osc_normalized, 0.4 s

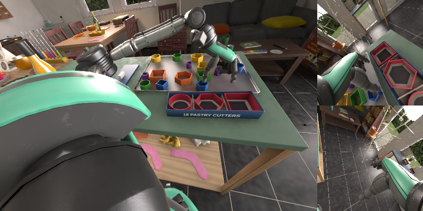R 461 -259 366, -1 0 -100, 100 0 -1, 96, tips 15 -12 123, 21 106 124, 4 106 125, -13 107 122, -28 104 102. L 484 282 85, -1 -1 -100, -69 73 0, 58, tips 15 3 125, 15 -96 126, 6 -44 74, -10 -40 66, -21 -39 59. Base. Head 57 40. Camera 118 72 354, 30 64 -70, 83 -54 -14

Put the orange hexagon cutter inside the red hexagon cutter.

[0.000, 0.000, 0.000, 0.000, 0.000, 0.000, -1.00, 0.000, 0.000, 0.000, 0.000, 0.000, 0.000, 0.000, 0.000, 0.000, 0.000, 0.000, 0.000, 0.000, 0.000, 0.000, -0.043, 0.555, -0.007, -0.008, -0.007, -0.159, -0.19, 0.000, 0.000, 0.000, 0.000, 0.000, 0.000, 0.000, 0.000, 0.000, 0.000, 0.000, 0.000, 0.000, 0.000, 0.000, 0.000, 0.000, 0.000, 0.000, 0.000]
